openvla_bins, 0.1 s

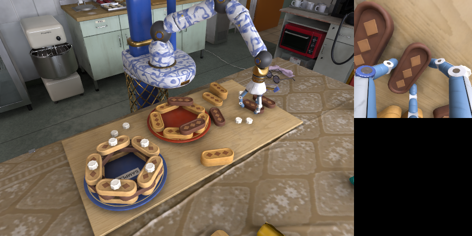R 377 -59 1163, 0 79 62, -74 42 -53, 70, tips 0 -44 147, 37 21 147, -37 22 147. Base. Camera 706, -1 -78 -62

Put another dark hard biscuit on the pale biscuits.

126 124 125 128 128 128 95 128 131 127 126 127 128 130 127 128 128 128 128
